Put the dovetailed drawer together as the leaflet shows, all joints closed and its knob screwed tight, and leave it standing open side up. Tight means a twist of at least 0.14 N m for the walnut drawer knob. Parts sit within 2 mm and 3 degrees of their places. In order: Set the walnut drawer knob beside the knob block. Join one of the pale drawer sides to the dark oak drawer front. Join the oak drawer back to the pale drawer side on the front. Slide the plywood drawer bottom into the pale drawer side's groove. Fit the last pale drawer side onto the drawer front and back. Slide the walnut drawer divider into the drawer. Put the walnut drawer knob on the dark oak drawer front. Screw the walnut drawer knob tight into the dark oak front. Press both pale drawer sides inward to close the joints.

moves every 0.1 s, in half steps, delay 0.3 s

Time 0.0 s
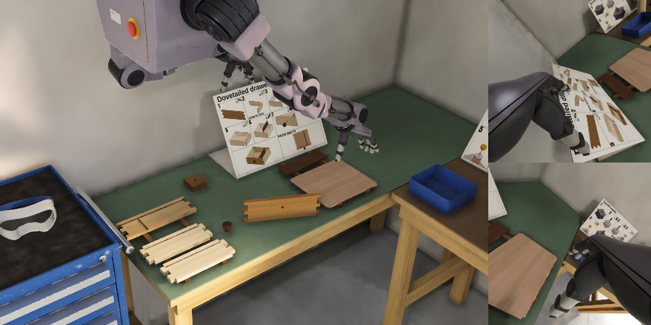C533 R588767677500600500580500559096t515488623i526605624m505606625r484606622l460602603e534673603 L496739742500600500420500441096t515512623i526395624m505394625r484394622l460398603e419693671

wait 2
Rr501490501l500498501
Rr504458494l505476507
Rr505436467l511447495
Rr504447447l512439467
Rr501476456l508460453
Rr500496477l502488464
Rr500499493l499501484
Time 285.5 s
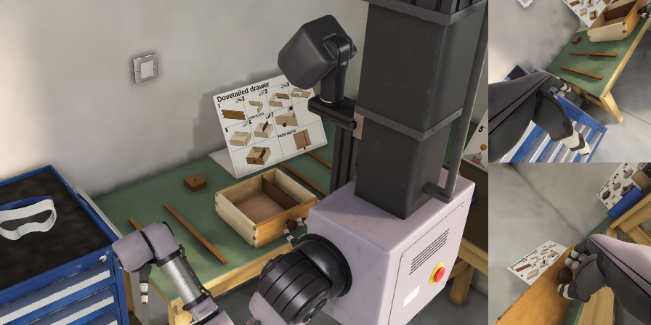C533 R542806630440500580578477558041t515519624i523575625m505574625r489540566l473538559e605780534 L441778541500600500518500402096t515512623i526394624m505394626r484393622l461401605e499772479

R507500490
hold
hold
hold
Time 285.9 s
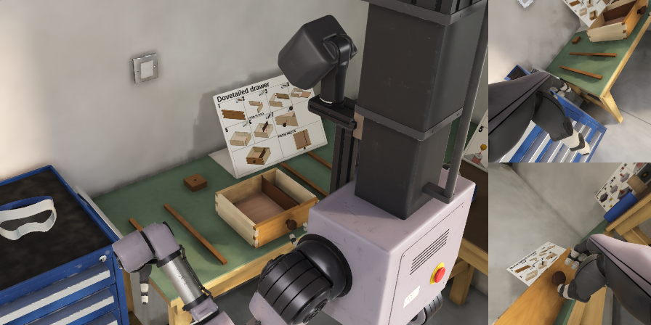C533 R546806625440500580578477558041t515519624i523575625m505574625r489540566l473538559e609780529 L441778541500600500518500402096t515512623i526394624m505394626r484393622l461401605e499772479

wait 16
R500494500t500499500i500501500m500502500 L500492500
R500486500t500495500i500505500m500505500 L500486500
R500478500t500492500i501508500m500508500 L499478501
R500476500t500489500i501510500m500510500 L499476501
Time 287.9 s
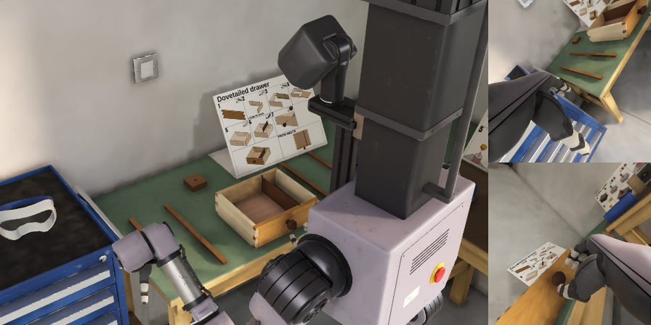C533 R546806625440500580578477558041t515519624i523575625m505574625r489540566l473538559e609780529 L441778541500600500518500402096t515512623i526394624m505394626r484393622l461401605e499772479

R500478500t500488500i501511500m500511500 L499476501
R500482500t500488500i501511500m500511500 L500482500
R501488499t500488500i501511500m500511500 L500490500
Rt500489500i501511500m500511500
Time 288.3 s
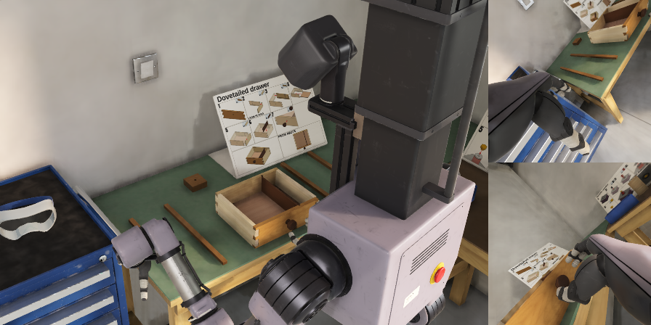C533 R546803625440500580578477558055t515512624i524582625m505582625r489540566l473538559e611780527 L440774542499600500518500402096t515512623i526394624m505394626r484393622l461401605e498771480

Rt500489500i501510500m500512500
Rt500490499m500511500
Ri501505499m500507500
hold
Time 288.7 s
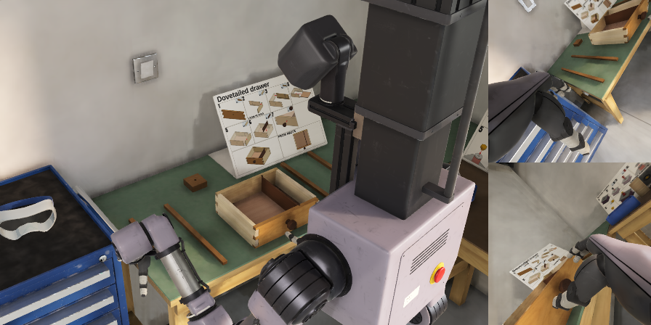C533 R546800625440500580578477558084t515497624i525596626m505596625r489540566l473538559e611780526 L440772542500600500518500402096t515512623i526394624m505394626r484393622l461401605e497770481

R500498500 L500498500
R500490500e497490500 L500490500e500490500
R500476500i500501500e497476500 L500474500e500476500
R500460500e497462500 L500460500e500460500
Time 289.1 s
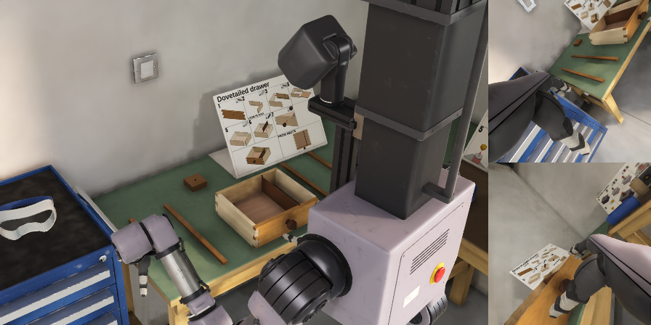C533 R546800625440500580578477558096t515488623i526604625m505606626r489540566l473538559e611780526 L440772542500600500518500402096t515512623i526394624m505394626r484393622l461401605e497770481

R499450501e500456497 L500450500e499454501
R500446500e500454497 L500446500e497452503
R500450500e500456497 L500448500e497454503
R500454500e500456500 L500454500e499456501
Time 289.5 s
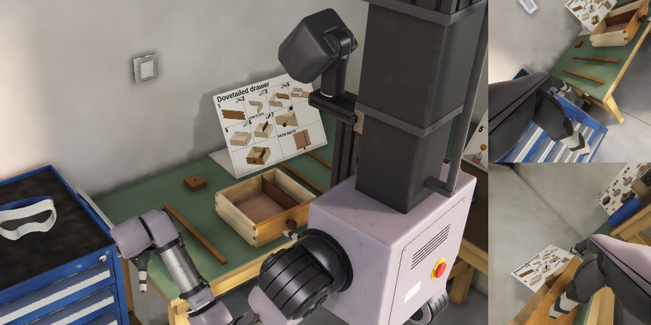C533 R546794625440500580578477558096t515488623i526604625m505606626r489540566l473538559e611773526 L440766541500600500518500402096t515512623i526394624m505394626r484393622l461401605e496763482

R500456500e499456501 L500456500e500456500
R500456500e500456500 L500456500e500456500
R500460500e499458501 L500460500e501458499
R500458500e499456501 L500458500e501456499
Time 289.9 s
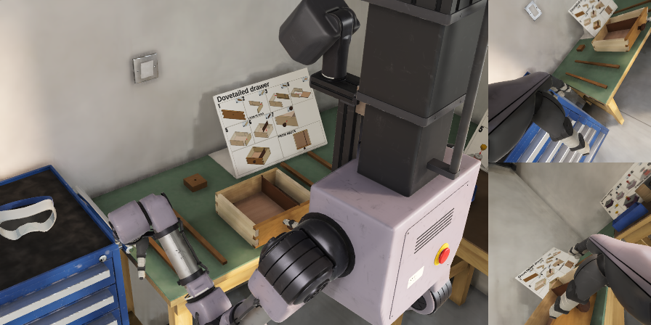C533 R546784625440500580578477558096t515488623i526604625m505606626r489540566l473538559e612764526 L440756541500600500518500402096t515512623i526394624m505394626r484393622l461401605e496754482

R500456500e499456501 L500458500e501456499
R500460500e499456501 L500462500e503458497
R500474500e496460504 L500474500e506464494
R500488500
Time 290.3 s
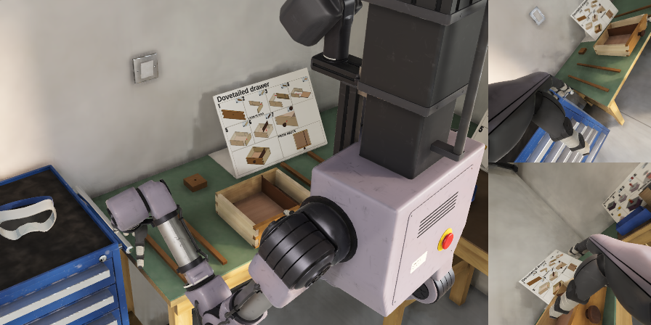C533 R546776625440500580578477558096t515488623i526604625m505606626r489540566l473538559e612757526 L440748541500600500518500402096t515512623i526394624m505394626r484393622l461401605e496747482

hold
hold
L500496500
hold
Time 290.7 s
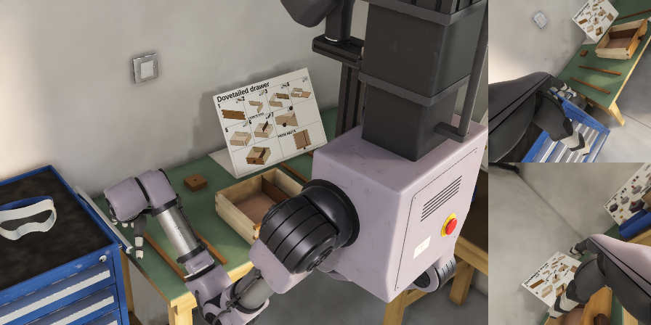C533 R546770625440499580578478558096t515488623i526604625m505606626r489540566l473538559e611750526 L440742542500600500518500402096t515512623i526394624m505394626r484393622l461401605e497740481

hold
B500497499
B501488497
R501500501 B503475494
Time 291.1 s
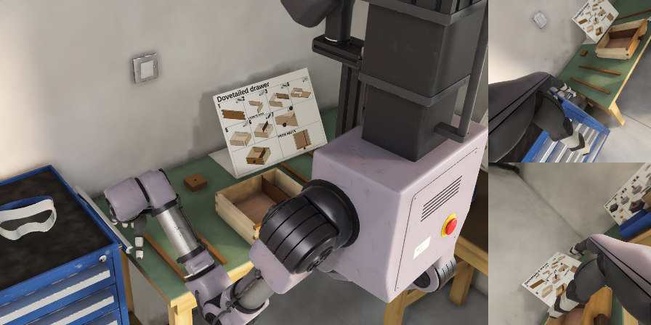C533 R546770625440500580578477558096t515488623i526604625m505606626r489540566l473538559e611750526 L440742541500600500518500402096t515512623i526394624m505394626r484393622l461401605e497740481

B505462492
B505452489
B506443487
B506437485
